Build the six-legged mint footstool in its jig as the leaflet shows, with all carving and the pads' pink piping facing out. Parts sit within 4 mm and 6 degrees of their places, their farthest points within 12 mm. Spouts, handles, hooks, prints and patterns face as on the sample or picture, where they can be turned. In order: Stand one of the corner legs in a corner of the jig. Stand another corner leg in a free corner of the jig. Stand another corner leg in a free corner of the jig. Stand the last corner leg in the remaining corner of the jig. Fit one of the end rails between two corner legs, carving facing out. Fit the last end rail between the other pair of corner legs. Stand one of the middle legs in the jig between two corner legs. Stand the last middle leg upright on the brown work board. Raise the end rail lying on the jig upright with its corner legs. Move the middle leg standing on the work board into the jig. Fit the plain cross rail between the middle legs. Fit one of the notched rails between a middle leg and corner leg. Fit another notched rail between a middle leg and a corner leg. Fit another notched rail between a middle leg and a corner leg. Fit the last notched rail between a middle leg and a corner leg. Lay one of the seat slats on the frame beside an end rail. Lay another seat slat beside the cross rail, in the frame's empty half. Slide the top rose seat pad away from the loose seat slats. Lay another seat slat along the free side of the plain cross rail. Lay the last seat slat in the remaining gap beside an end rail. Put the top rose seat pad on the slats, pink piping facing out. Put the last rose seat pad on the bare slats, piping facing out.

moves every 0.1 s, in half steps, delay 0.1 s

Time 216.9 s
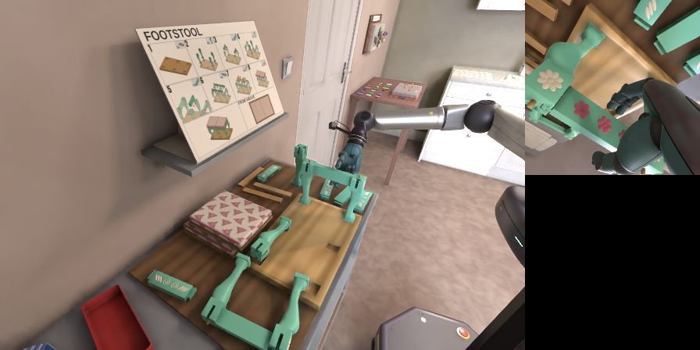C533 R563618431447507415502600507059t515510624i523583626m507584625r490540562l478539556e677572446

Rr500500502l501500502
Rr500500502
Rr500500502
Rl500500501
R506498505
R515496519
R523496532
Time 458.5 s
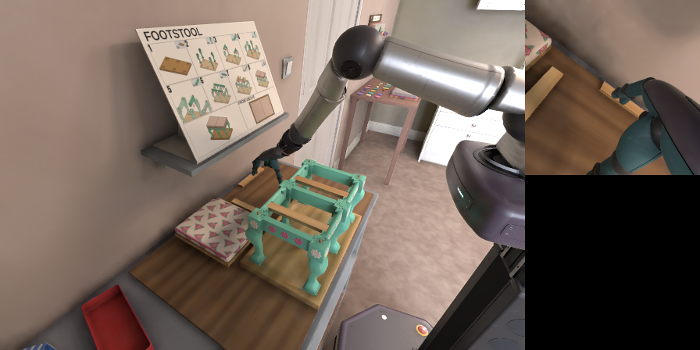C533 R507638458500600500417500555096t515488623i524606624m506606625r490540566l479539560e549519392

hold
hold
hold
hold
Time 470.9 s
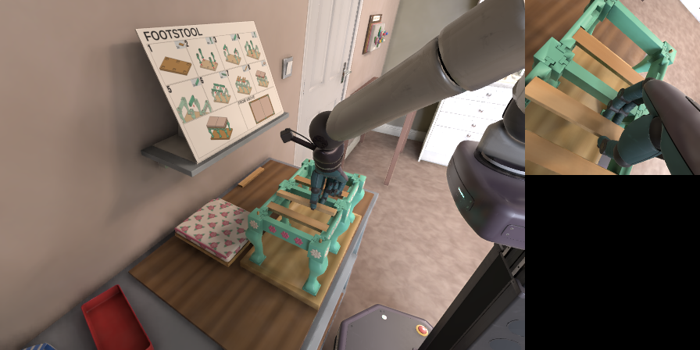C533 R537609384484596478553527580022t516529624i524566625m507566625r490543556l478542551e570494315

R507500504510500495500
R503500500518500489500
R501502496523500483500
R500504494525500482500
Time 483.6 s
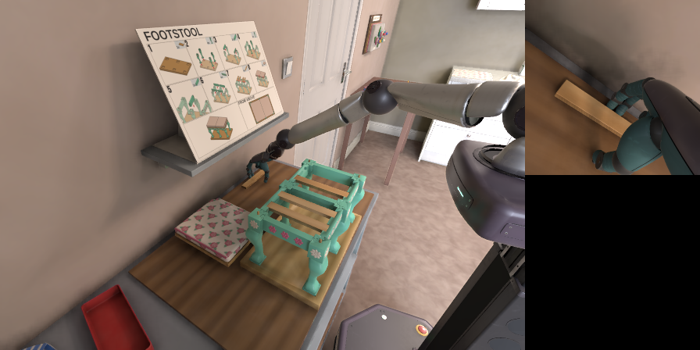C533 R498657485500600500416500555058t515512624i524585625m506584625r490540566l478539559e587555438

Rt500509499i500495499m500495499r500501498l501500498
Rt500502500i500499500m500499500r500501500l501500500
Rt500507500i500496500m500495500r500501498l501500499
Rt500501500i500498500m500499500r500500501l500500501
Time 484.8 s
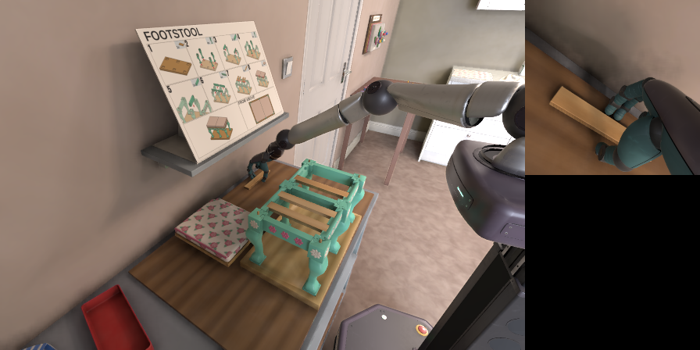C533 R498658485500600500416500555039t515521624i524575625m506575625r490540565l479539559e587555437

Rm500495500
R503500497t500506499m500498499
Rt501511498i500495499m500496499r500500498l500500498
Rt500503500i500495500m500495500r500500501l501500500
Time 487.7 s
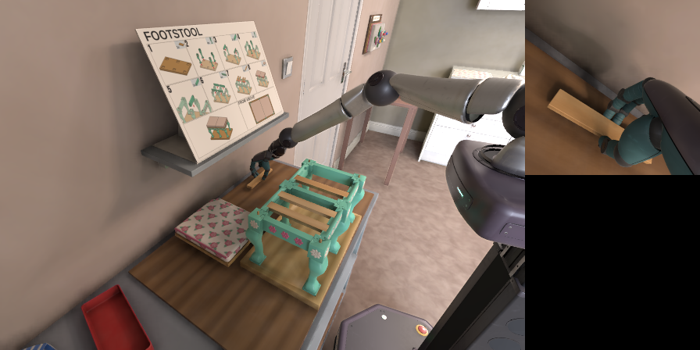C533 R501654483498600501416498554021t515530624i523566625m506566625r490543556l478542551e588547439

R545458471505488521500e455394469
R551446471504486525500e457396464
R562430470506486529500e493406480
R573412464504484531500e535408500
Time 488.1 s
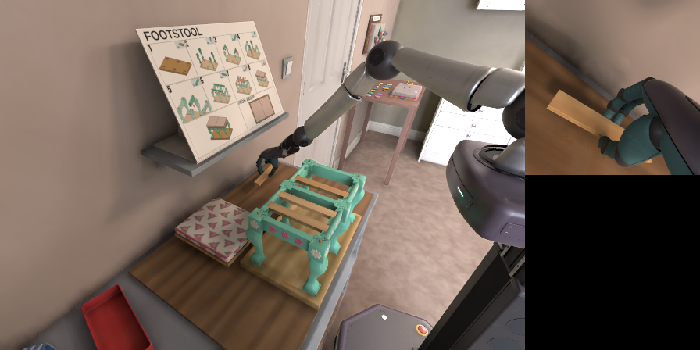C533 R508646479486599504413486547022t515529624i524566625m506566625r490543556l478542551e583528436

R579402458501482531500e561412510
R577394451500480527500e574410508
R573392447497480521500
R568390443495478514500
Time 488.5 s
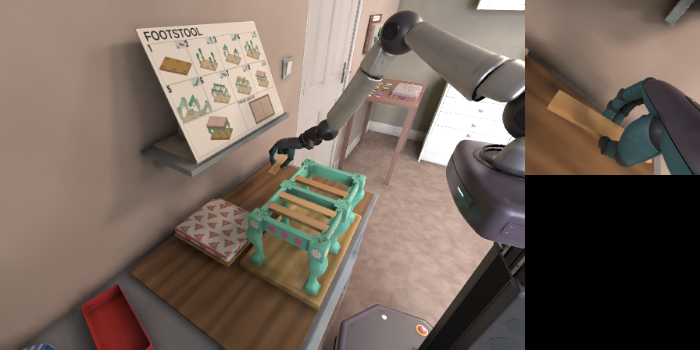C533 R520631473469595503413470539022t515529624i524566625m506566625r490543556l478542551e591512436

R564390442496478507500
R562390438494476500500
R558390434497474494500
R556392430498470487500
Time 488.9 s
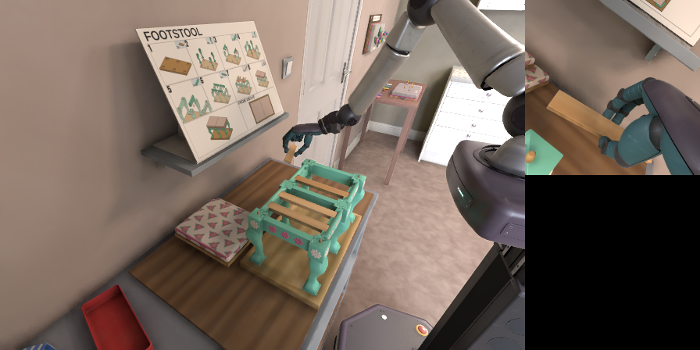C533 R531612463463593497411465529022t515529624i524566625m506566625r490543556l478542551e601495432

R552396425501466482500
R547408421503464476500
R542420422506462473500
R535438426510460471500
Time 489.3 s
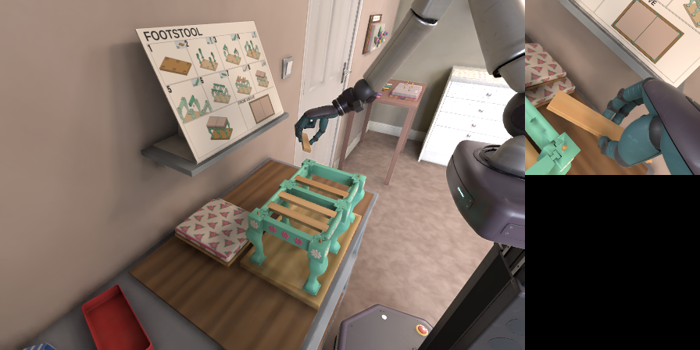C533 R541595451472596492405473512022t515529624i524566625m506566625r490543556l478542551e606477419

R530454432513460471500
R523470437514460472500
R519482441514458475500t502507499
R516494444516458477500
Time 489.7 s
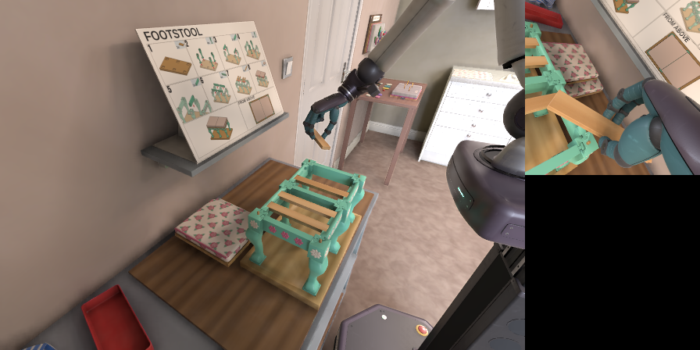C533 R547586439489599494401489489022t515529624i524566625m506566625r490543556l478542551e605467405

R515504448516458477500
R512512451516458479500
R512520454516458482500
R509528457515456484500
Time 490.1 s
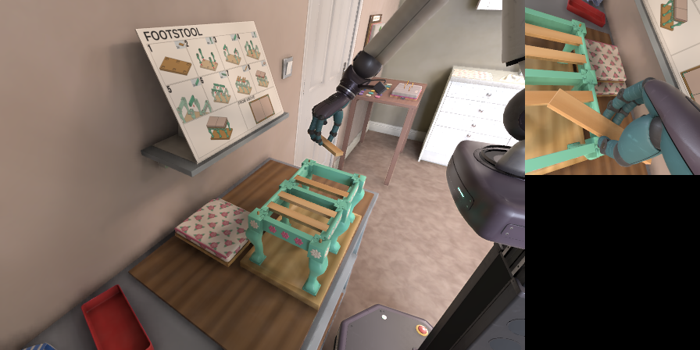C533 R550586431503600503407504465022t516529624i524566625m506566625r490543556l478542551e603464399

R510534463515456484500
R508542467515456487500e473512505
R509548470515456487500e471516511
R507554471512454490500
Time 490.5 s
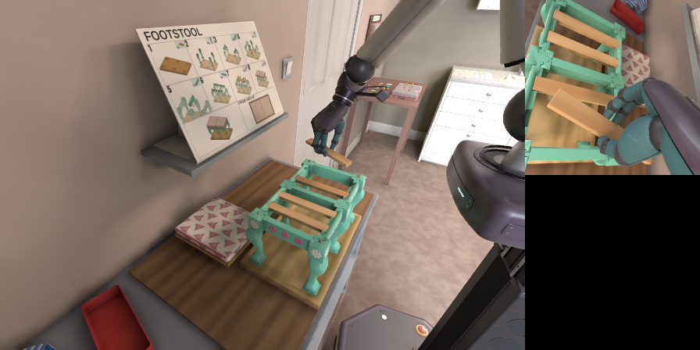C533 R551592425510599514420516443022t516529624i524566625m506566625r490543556l478542551e598465397

R507556474511456488500
R506554481508462491500t500507498
R506546487507468493500
R504530493
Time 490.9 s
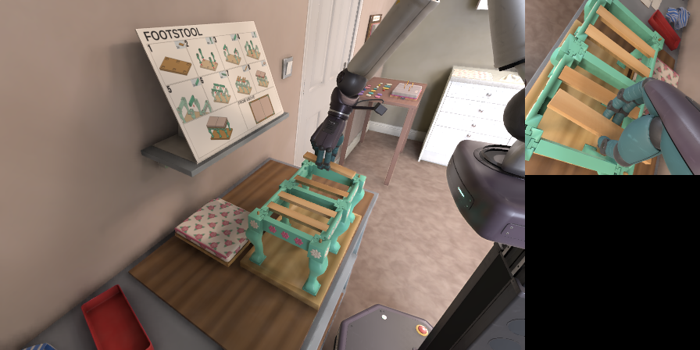C533 R552601421512597523438525426022t516529624i524566625m506566625r490543556l478542551e592469400

R504514496501490499500
hold
hold
hold
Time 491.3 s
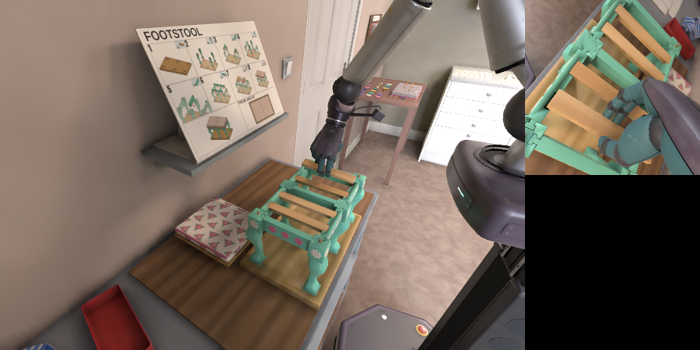C533 R553605420511596526445528421022t515529624i524566625m506566625r490543556l478542551e590471401

R500506503
R500512506
R500516506
R503516503
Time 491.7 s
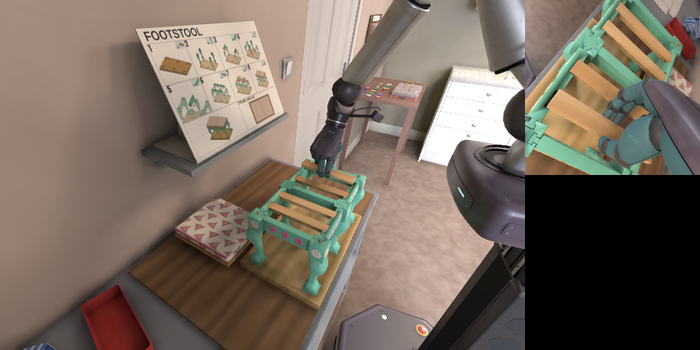C533 R553607421512596526445528421022t515529624i524566625m506566625r490543556l478542551e589472402

R507512498
R510506495
R508502494499500499500
R504502496496500496500
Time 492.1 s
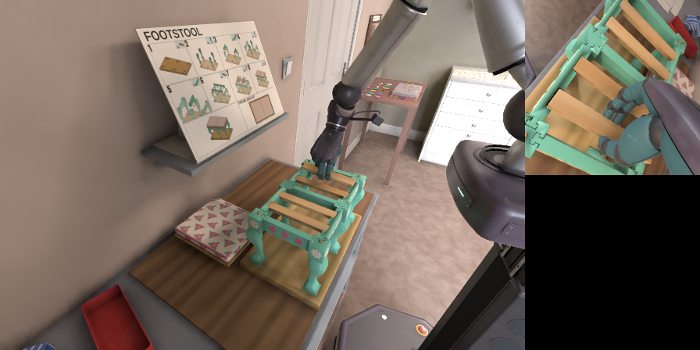C533 R553609421512596525445528421022t515529624i524566625m506566625r490543556l478542551e589473403

R501504499495500493500
R499504501495500493500
R497504497
R495502493497500500500
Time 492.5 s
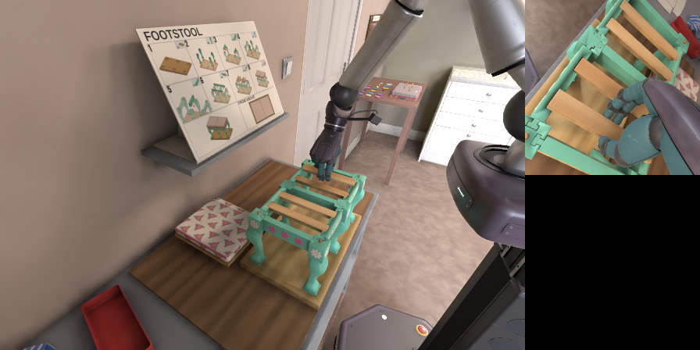C533 R553609420515596523446528421022t515529624i524566625m506566625r490543556l478542551e587474403

R498500496492500506500
R501500501484500512500
R503502506477500517500e534520555
R505504507475500518500
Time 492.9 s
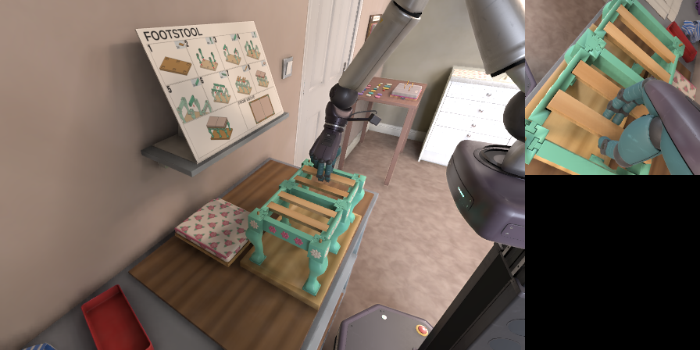C533 R553610420513597519445523419022t515529624i524566625m506566625r490543556l478542551e587475406

R507504507472500518500
R506504505475500518500
R504504504482500514500
R503506503
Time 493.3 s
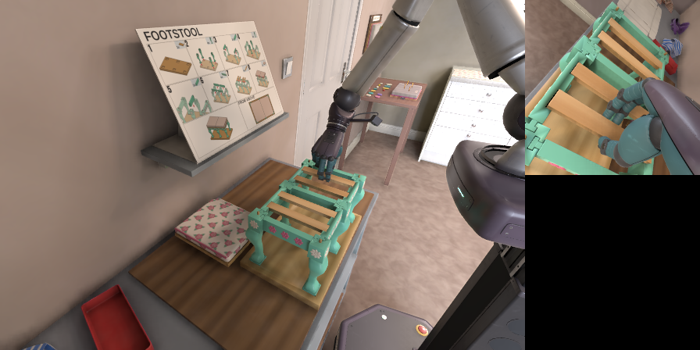C533 R553611420501600502444503417022t515529624i524566625m506566625r490543556l478542551e593480415

R504508501
R503508500
R503506500
hold
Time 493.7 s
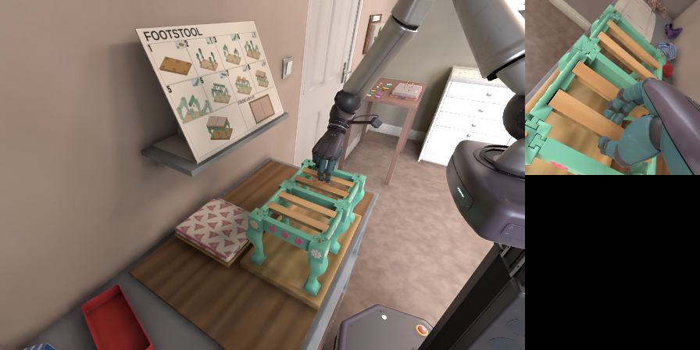C533 R553612421499600500444499417022t515529624i524566625m506566625r490543556l478542551e594482418

hold
Rt500505499i499497499m500498499
Rt500502500i500499500m500499500
Rt500499500i500501500m500501500
Rt500497500i500503500m500503500
Rt500495500i500505500m500505500
Rt500493500i500506500m500506500r500499502l500498504
Rt500495500i500504500m500503500r500498506l500499503
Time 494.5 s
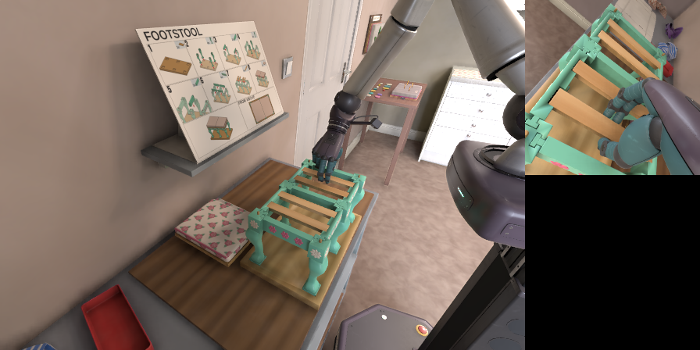C533 R553612421499600500444500417028t515526624i524569625m506569625r490543556l478542551e594482419

Rr500499504l501498506
Rr500499503
Rr500498504l500500503
Rl500500502
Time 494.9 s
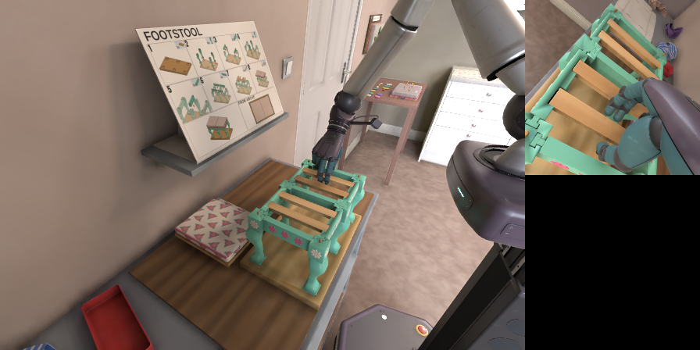C533 R553612421499600500444500417036t515522624i524573625m506572625r490541561l479539556e594482419

Rl500500502
Rr500500502
Rr500501501
Rr500501501l500500501
R501486499
R501462499
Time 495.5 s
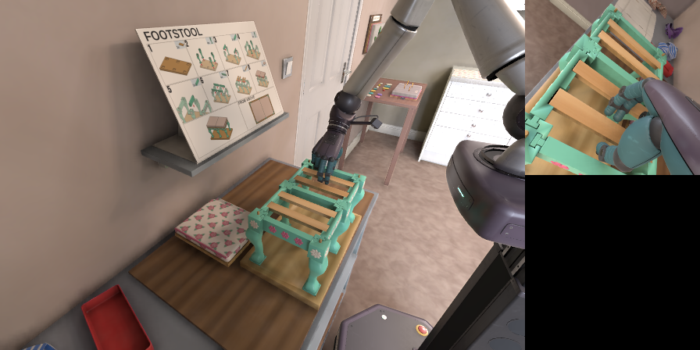C533 R553612421499600500444500417036t515521624i524573625m506572625r490540565l478539559e594482419

R501436499
R501418499e525448455
R501414499e526448454
R501418499e525454455
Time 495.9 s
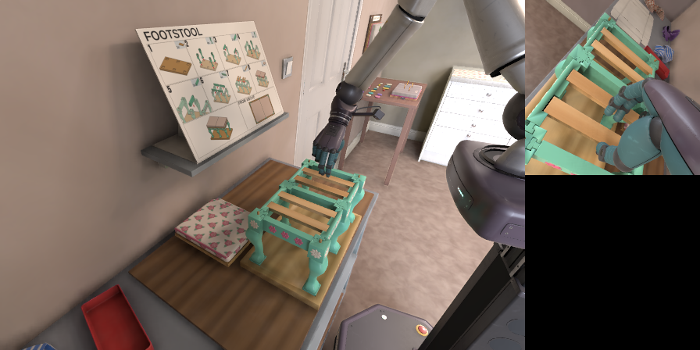C533 R553606421499600500444500417036t515521624i524573625m506572625r490540566l478539560e596476414

R501436499e518466465
hold
R503484500
R503496500
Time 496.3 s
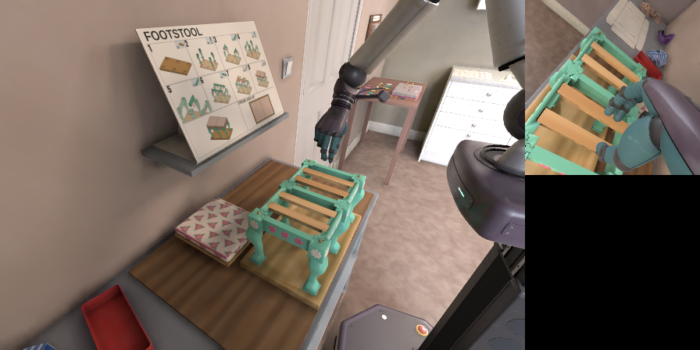C533 R553592421499600500444500417036t515521624i524573625m506572625r490540566l478539560e600470407

hold
hold
B500501500
B501506500
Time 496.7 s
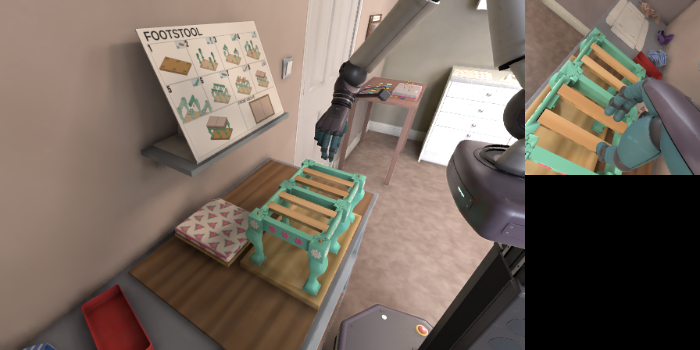C533 R553592421499600500444500417036t515521624i524573625m506572625r490540566l478539560e600470407

B503514500
B505525500
B507535500
B509544500
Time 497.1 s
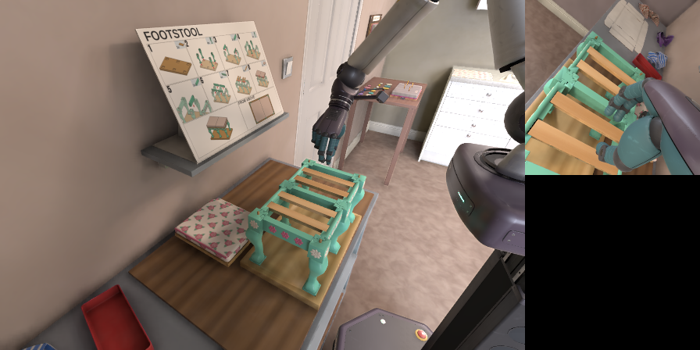C533 R549592415499600500444499417036t515521624i524573625m506572625r490540566l478539560e597470402

B511551499
B512556499
B512560500
B512563500
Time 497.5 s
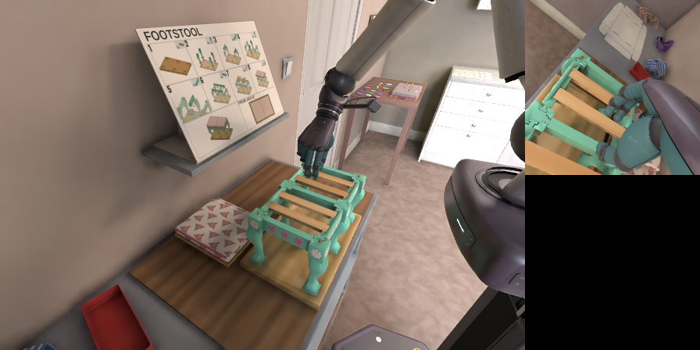C533 R536592395499600500444499417036t515521624i524573625m506572625r490540566l478539560e584470384

B513565500
B513565500
B513562500
B512558499
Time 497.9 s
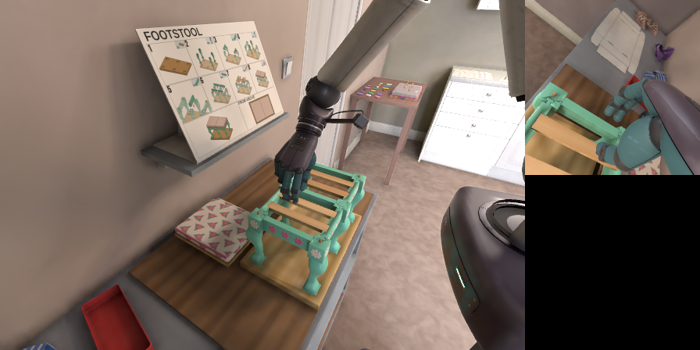C533 R520592370500600500444500417036t515521624i524573625m506572625r490540566l478539560e569470359

B511553499
B509546500
B507538500
B506529500
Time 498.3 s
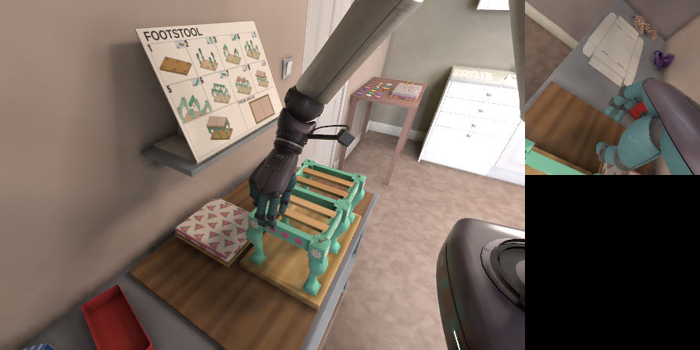C533 R508592353500600500444500417036t515521624i524573625m506572625r490540566l478539560e555470339

B504519500
B502509500
hold
hold
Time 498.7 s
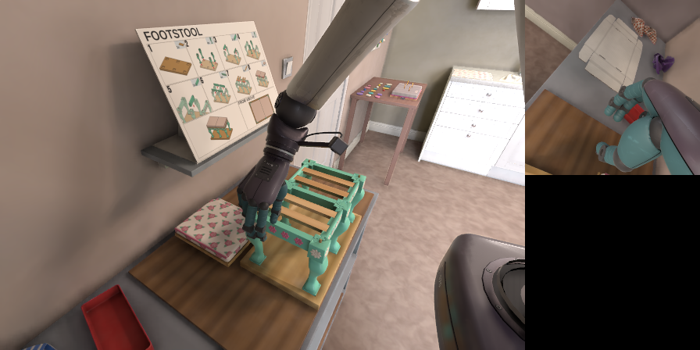C533 R503592345500600500444500417036t515521624i524573625m506572625r490540566l478539560e550470331

hold
hold
hold
R501504499
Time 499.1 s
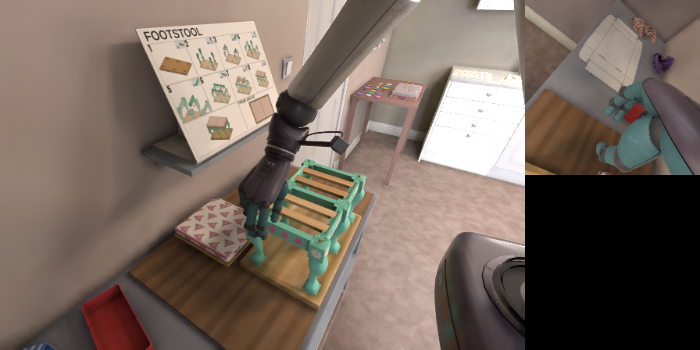C533 R503592345499600500444500417036t515521624i524573625m506572625r490540566l478539560e550470331

R503518500e500518500
R503536500e500538500
R503554500e499554501
R501564499e497560506
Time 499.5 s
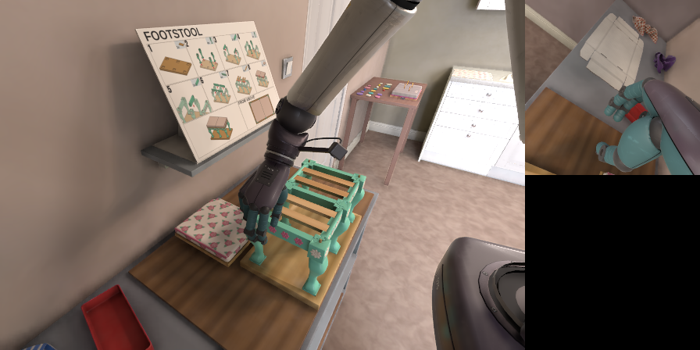C533 R503596345500600500444500417036t515521624i524573625m506572625r490540566l478539560e550472332

R501560499e496558504
R501556499e497554503
R503550500e500552500
R501552499e500552500
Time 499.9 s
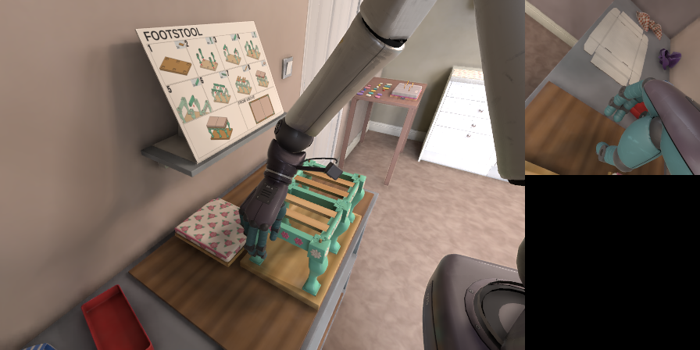C533 R503607345499600500444500417036t515521624i524573625m506572625r490540566l478539560e549482332

R501546499e503550497
R501534499e505542491
hold
hold
